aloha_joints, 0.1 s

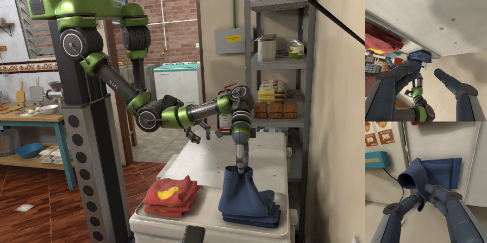R joints -2 35 71 -56 -98 -104, 678 -331 160, 3 -27 -96, -4 96 -27, 0, tips 0 -10 145, 12 4 146, -12 4 147. L joints -42 -13 121 -43 -58 -64, 479 -59 152, 58 -62 -53, 71 70 -4, 31, tips 0 25 146, 12 -24 147, -12 -24 146. Torso joints 687. Base. Camera 792 -1156 598, -32 90 -30, 95 31 -9
[-0.726, -0.229, 2.109, -0.756, -1.018, -1.111, 0.25, 0.000, 0.025, 0.146, 0.012, -0.024, 0.147, -0.012, -0.024, 0.146, -0.030, 0.618, 1.245, -0.984, -1.715, -1.807, 0.00, 0.000, -0.010, 0.145, 0.012, 0.004, 0.146, -0.012, 0.004, 0.147, 0.687, 0.000, 0.000, 0.000]

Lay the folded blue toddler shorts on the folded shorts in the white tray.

[-0.726, -0.229, 2.109, -0.756, -1.018, -1.111, 0.25, 0.000, 0.025, 0.146, 0.012, -0.023, 0.147, -0.012, -0.024, 0.146, -0.077, 0.601, 1.213, -1.049, -1.701, -1.749, 0.00, 0.000, -0.001, 0.141, 0.012, -0.004, 0.143, -0.012, -0.005, 0.143, 0.687, 0.000, 0.000, 0.000]
